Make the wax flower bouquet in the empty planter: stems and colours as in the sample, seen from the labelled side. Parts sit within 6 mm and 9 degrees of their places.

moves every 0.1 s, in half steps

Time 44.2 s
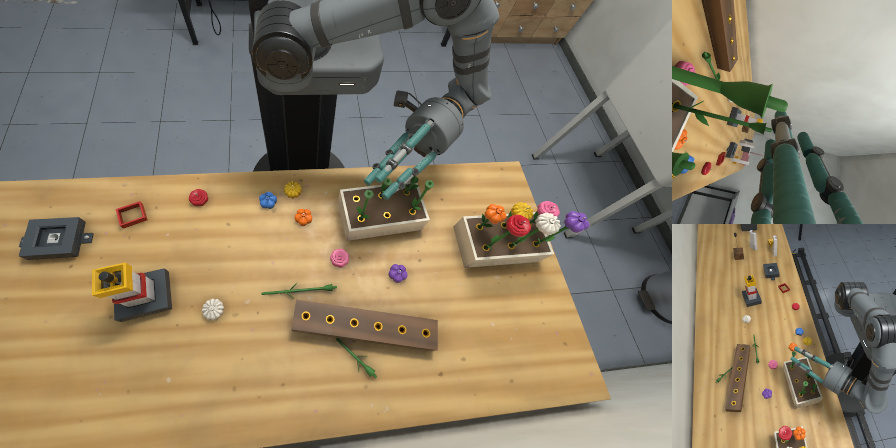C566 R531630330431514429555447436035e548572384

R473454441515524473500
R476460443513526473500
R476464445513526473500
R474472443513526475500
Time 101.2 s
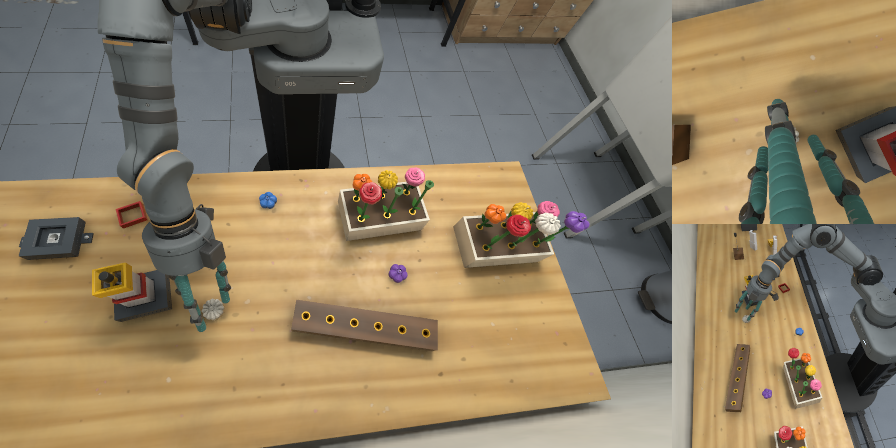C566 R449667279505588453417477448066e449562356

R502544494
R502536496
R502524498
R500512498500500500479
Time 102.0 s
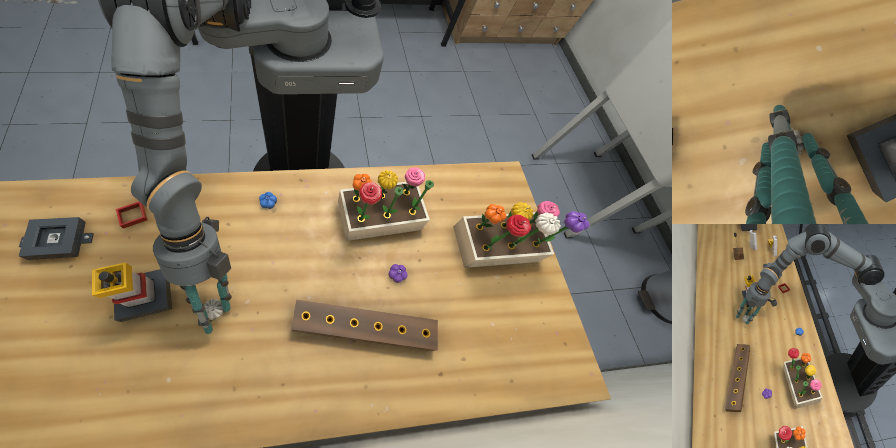C566 R450676277505588453418477448049e449569353

hold
R500480500
R502456500
R506424504
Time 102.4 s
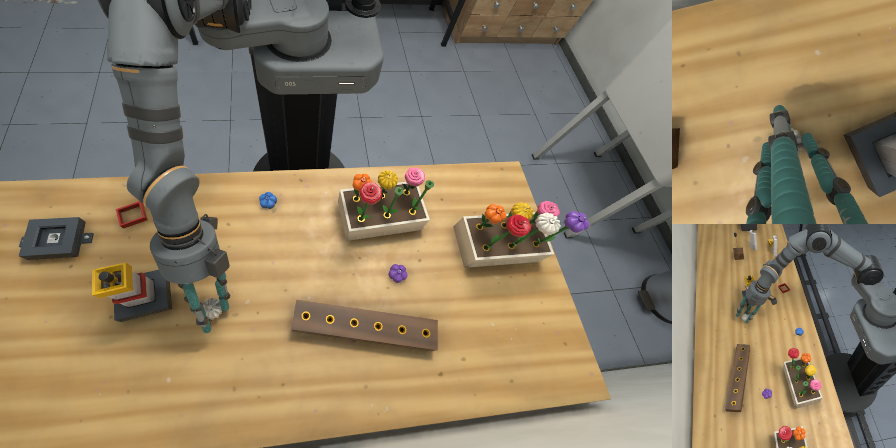C566 R450671277505588453417477448049e449565354

R512402507500498502500
R525392513500496502500
R537394518502492502500
R549402526504488502500
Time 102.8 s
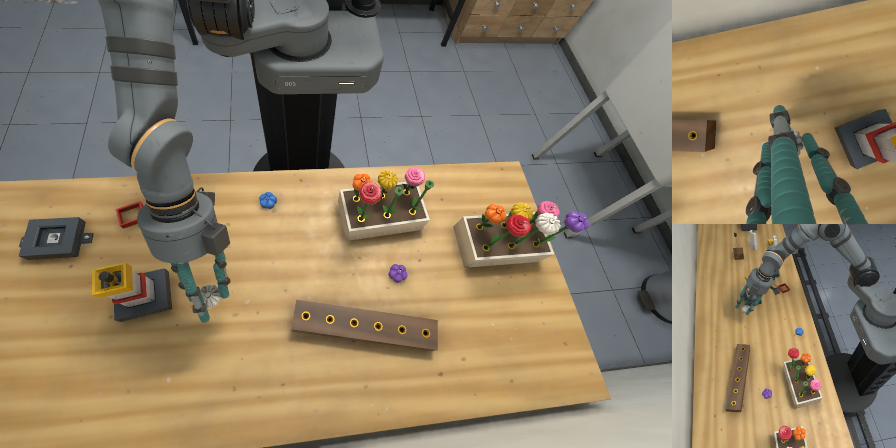C566 R455649280505588453420476446049e453550362

R562410533504484500500
R572418539504480500500
R578424543506476502500
R584436544506472502500
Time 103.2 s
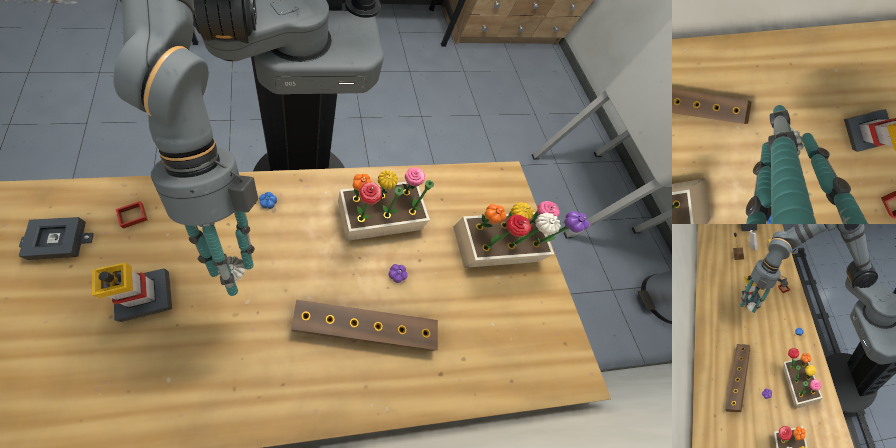C566 R469631288511589457428477434049e458541373

R590444546504470500500
R596452552504470500500
R598460554504468500500
R601474556504466500500
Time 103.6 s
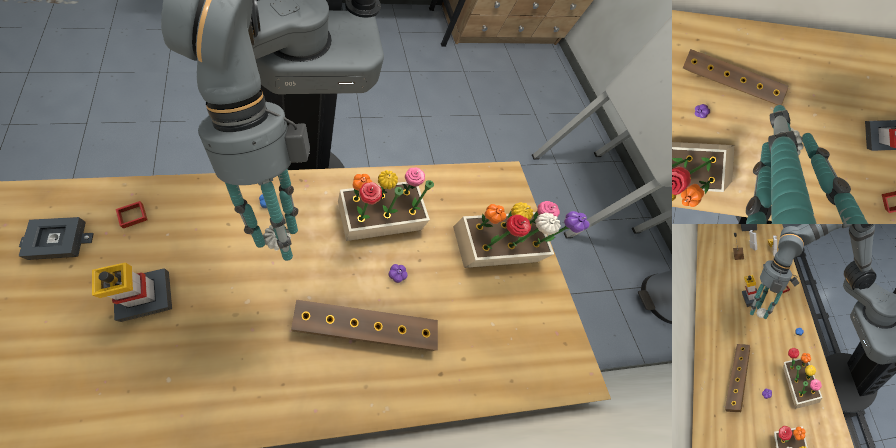C566 R489620299519590462445478420049e463537382

R603484558504466498500
R603494558502466498500
R603502560500464498500
R601508560500464498500
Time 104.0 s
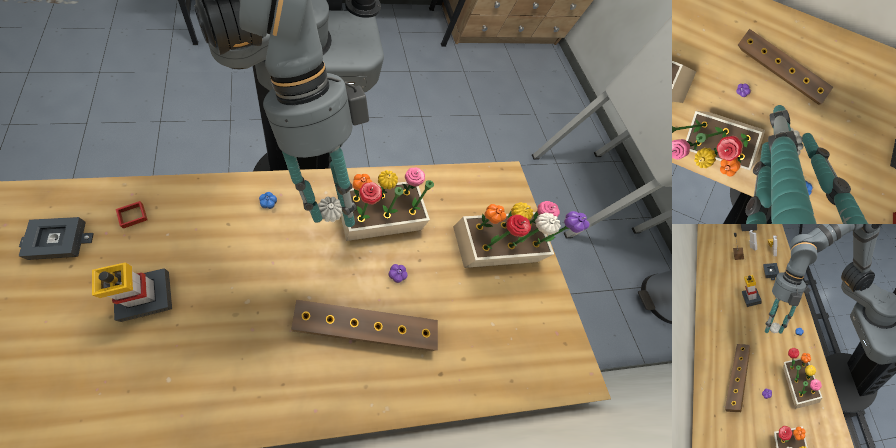C566 R512618311528591469467479408049e467535385

R601510558500466496500
R601514558500466496500
R599516558498466496500
R586520550498470494500e524508491
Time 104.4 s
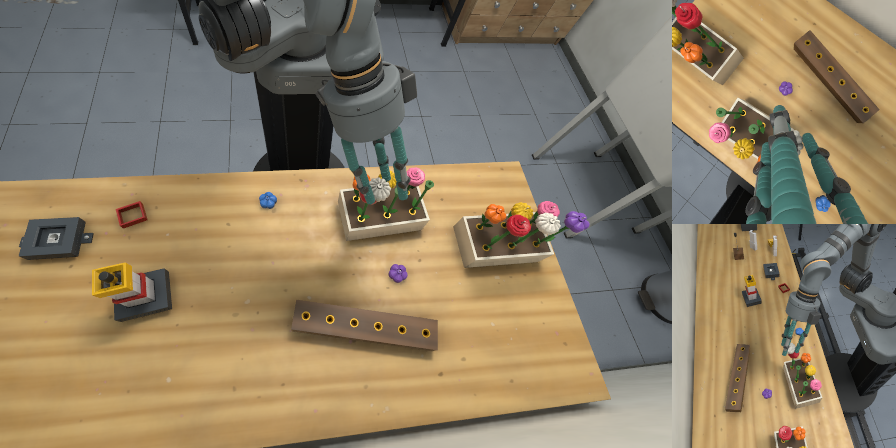C566 R534621323537590476491478403049e472535385

R570524543498474494500e522512489
R545526528500484496500
R523528513500492496500
R510520506500496498500
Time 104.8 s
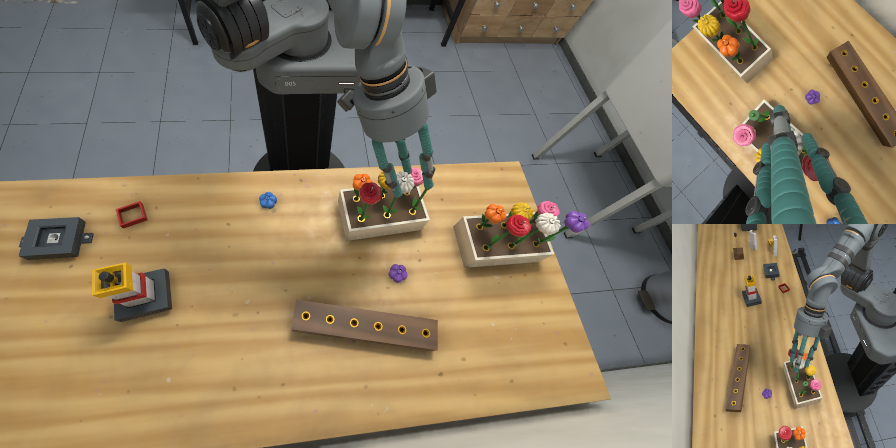C566 R545627330542588480503477403049e477537383

hold
hold
hold
R500504498
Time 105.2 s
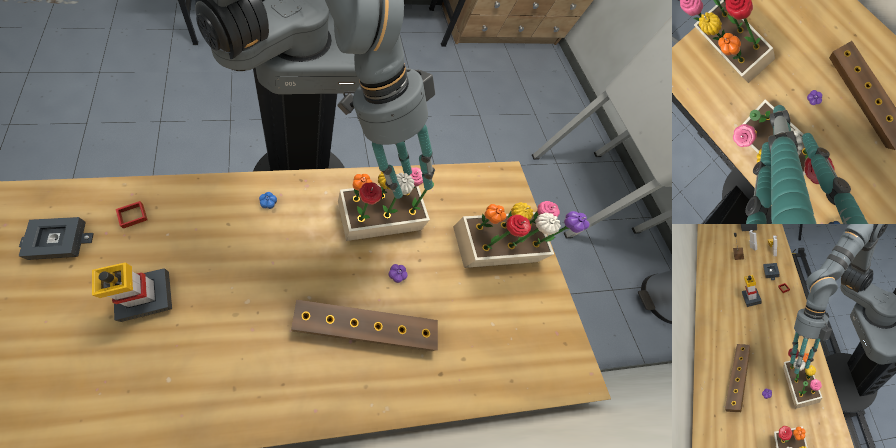C566 R545628330543588481504477403049e477537383

R500508498
R500512500
R500514500
R502514502
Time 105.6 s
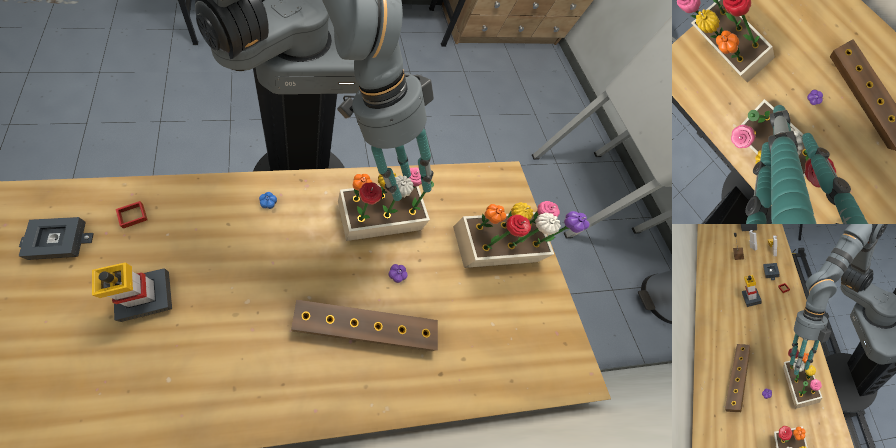C566 R545630330543588480504477403049e478537382

R502512504
R504508506
R504506506
hold
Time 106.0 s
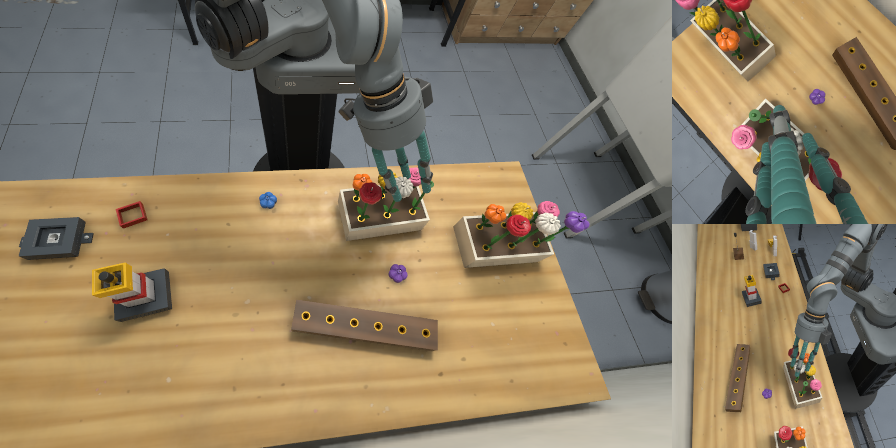C566 R546632331543588480504477403049e479538382

hold
hold
R500502500500500500512
hold
hold
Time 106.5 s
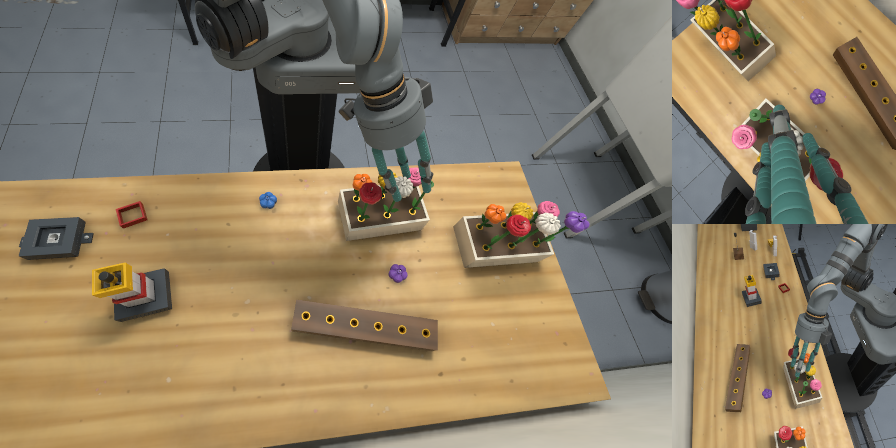C566 R546632331542588480504477403052e479538382

hold
hold
hold
hold
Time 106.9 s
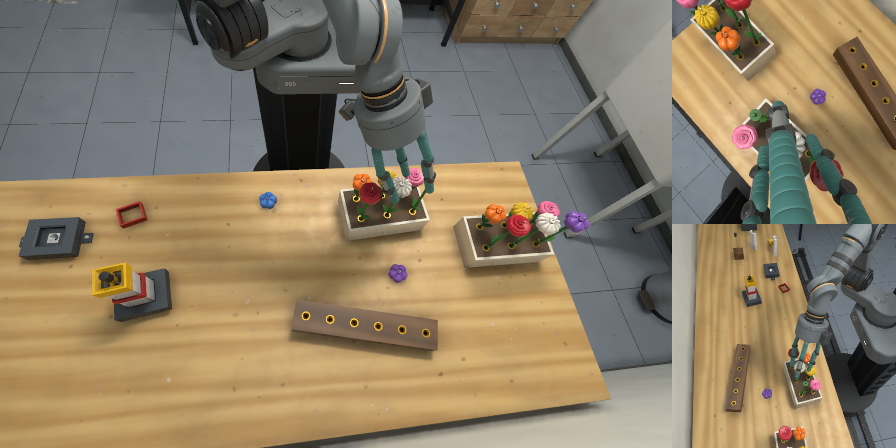C566 R546632331542588480504477403061e479538382

hold
hold
R492476502
R486452503500500500505
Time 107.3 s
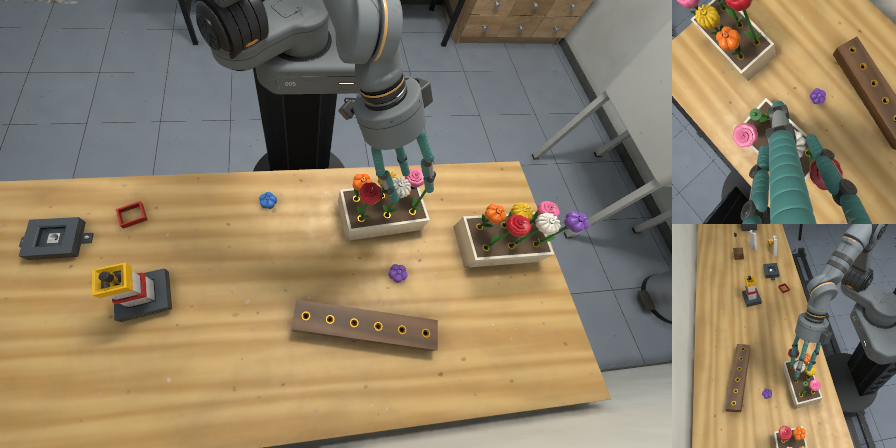C566 R545630331543588480504477403061e478537383

R489440488
R500444464
R517468429
R528490403502500502500
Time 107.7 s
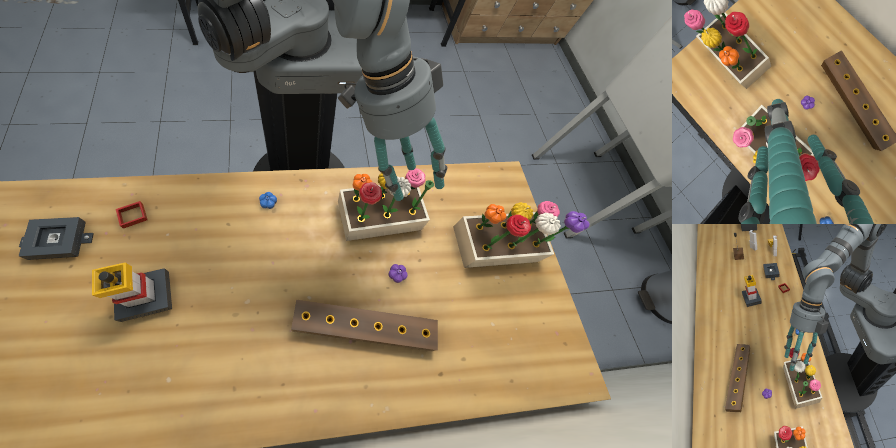C566 R545619324543588480504477403066e477537380

R531502393
R528508397
R519532423
R512562453
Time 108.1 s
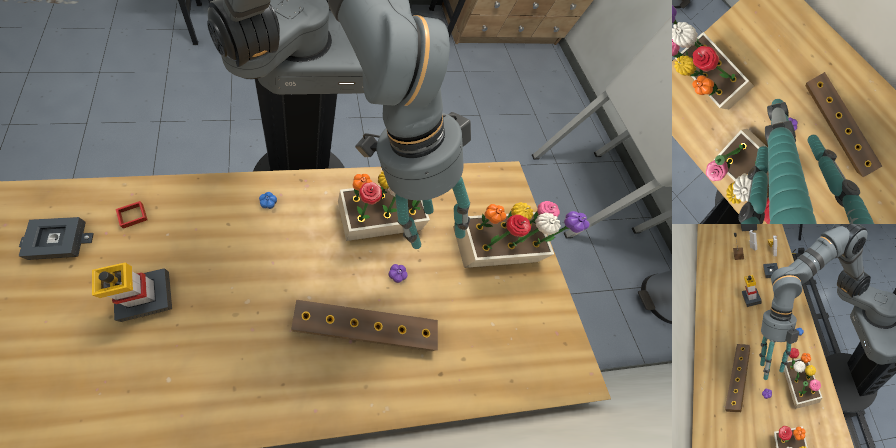C566 R550622303542589482504479402066e488543364

R507590480
R502606496
R498612502e511544478
R498612502e513552475
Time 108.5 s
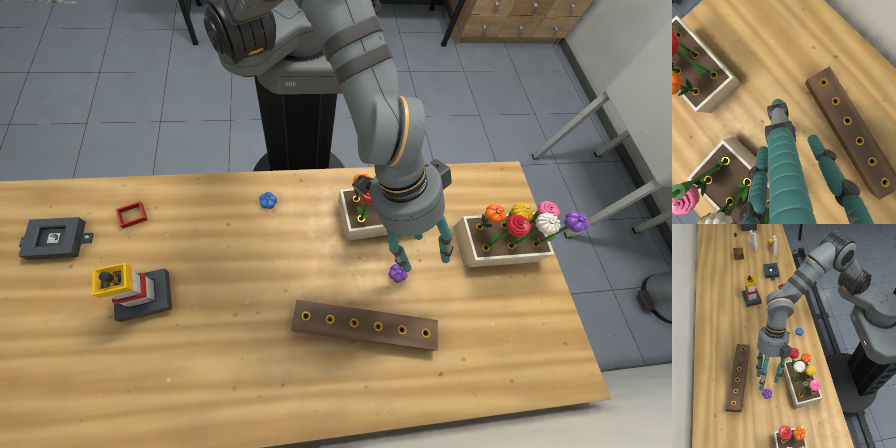C566 R551643300542589482504478403066e491551357

R498602502e513552477
R498588502
R498568502
R498546502
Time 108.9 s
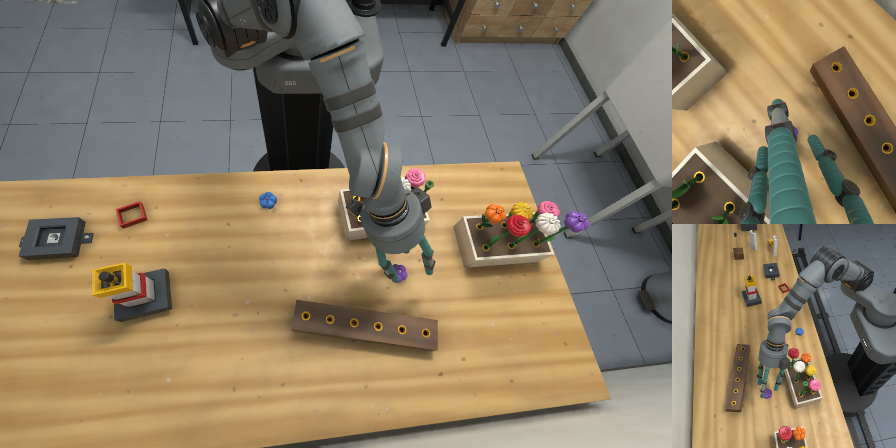C566 R551663300542589481504478403066e494562352

R498522502
hold
hold
hold
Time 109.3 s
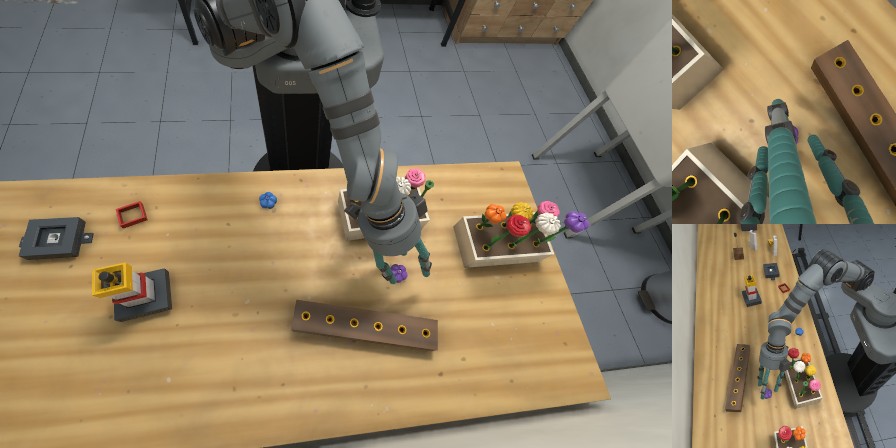C566 R551665300542589481504477403066e494563352

R504522500500500502500
R506542500
R508546498
R504536498
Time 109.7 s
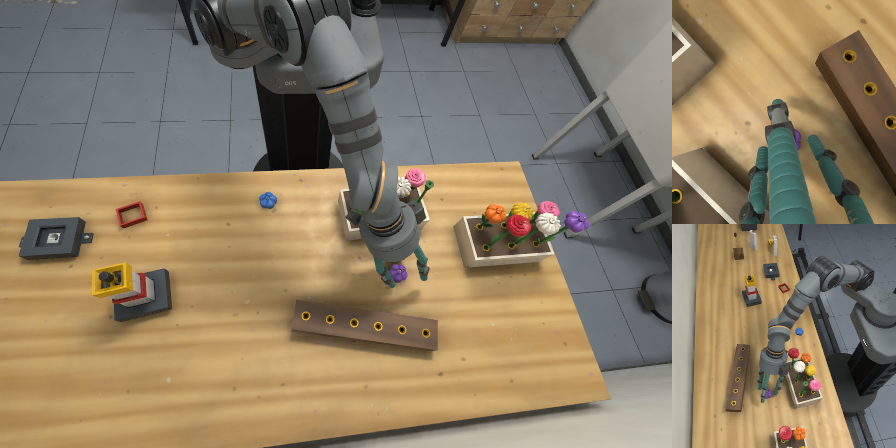C566 R552673300541589481504478403066e496568350

R502524500
R502512498498500500479
R500506498
hold
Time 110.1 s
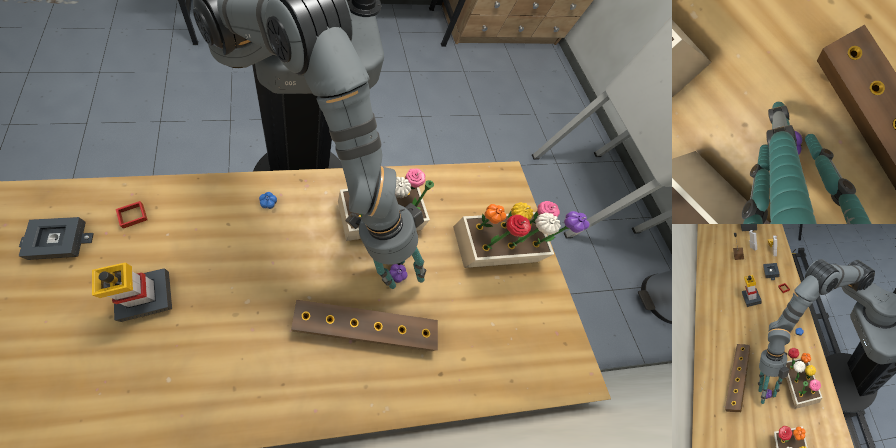C566 R552676299541589480504477403054e497571349

hold
hold
hold
R494482504
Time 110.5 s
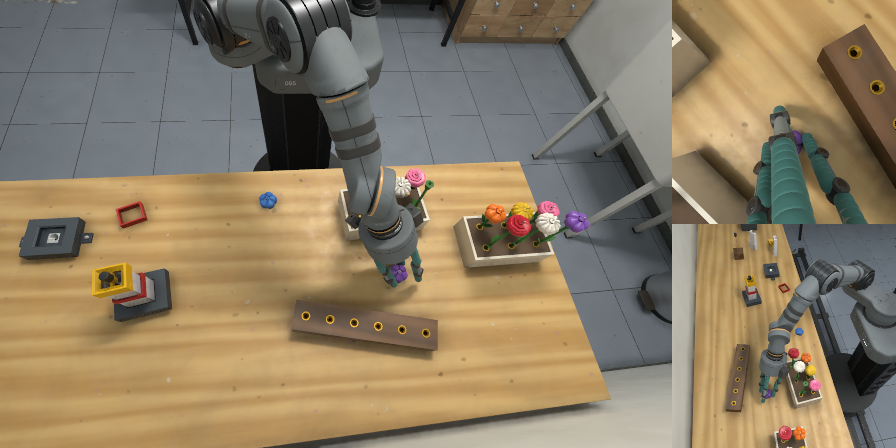C566 R552676300541589481504477403048e497571349

R488458507
R480426509
R478402509
R482390509
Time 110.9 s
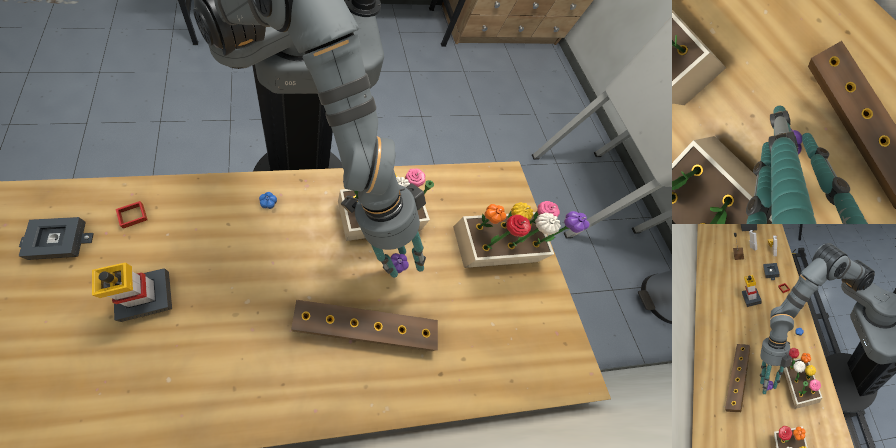C566 R548658302541589480504476403048e492560354

R488388509
R496390510
R505390518
R516408539
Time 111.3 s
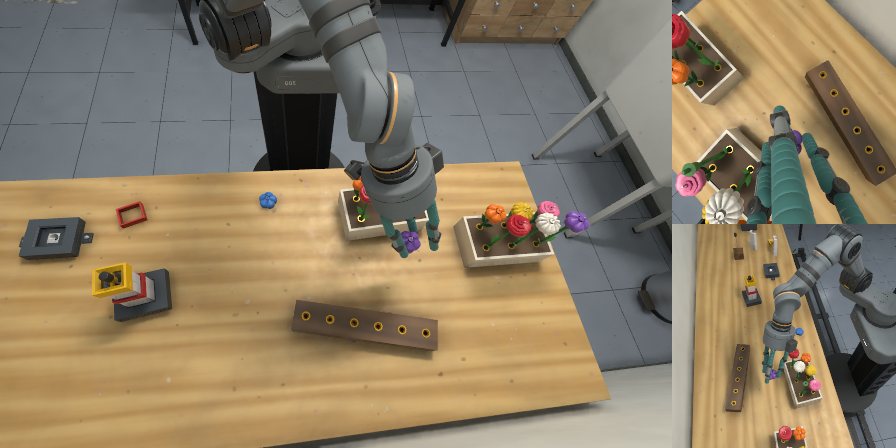C566 R548634305541589480504476403048e487547363

R527430561
R536462583
R540488594
R538500588
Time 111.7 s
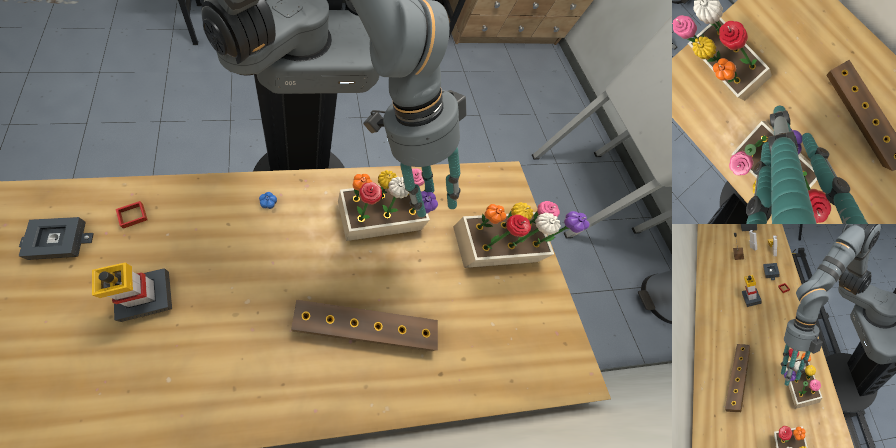C566 R556628323541589480504476403048e486540374

R531500575
R524500555502500502500
R516500537
R509500520
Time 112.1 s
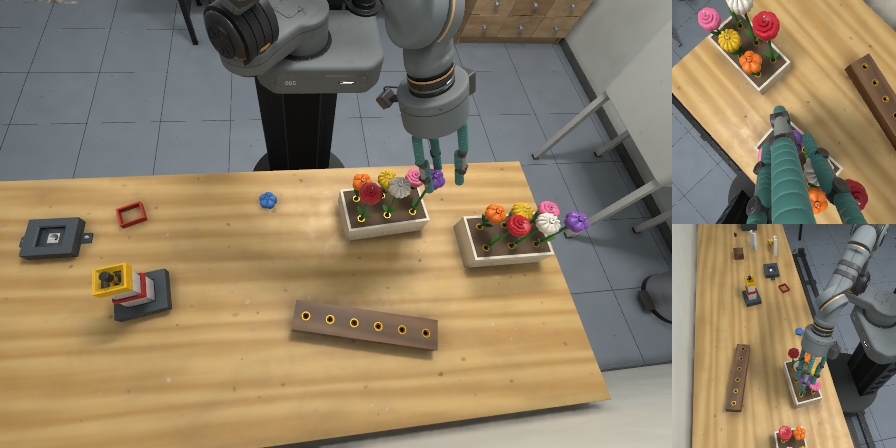C566 R561628334540589480504477403048e487538379

hold
hold
hold
R500506500
